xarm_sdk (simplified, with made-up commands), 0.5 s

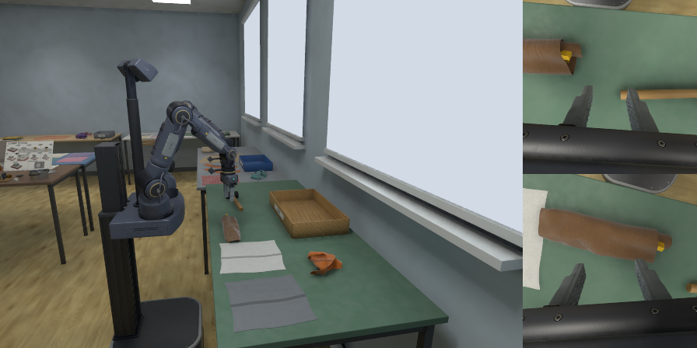R 411 -103 179, 0 0 -100, -32 95 0, 61. L 411 106 191, -1 0 -100, 0 100 0, 41. Base. Camera 312 -1622 688, 17 95 -25, 99 -17 0
right.set_servo_cartesian([410.7, -102.5, 178.9, -180.0, -0.2, -161.5])
right.set_gripper_position(472)
left.set_servo_cartesian([410.8, 106.0, 191.5, -179.8, -0.3, -179.9])
left.set_gripper_position(319)
base.move(0.0, 0.0, 0.0)

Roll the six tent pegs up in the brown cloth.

right.set_servo_cartesian([411.2, -101.8, 162.5, -180.2, 0.3, -139.9])
right.set_gripper_position(621)
left.set_servo_cartesian([410.7, 106.1, 191.6, -179.9, -0.2, -179.8])
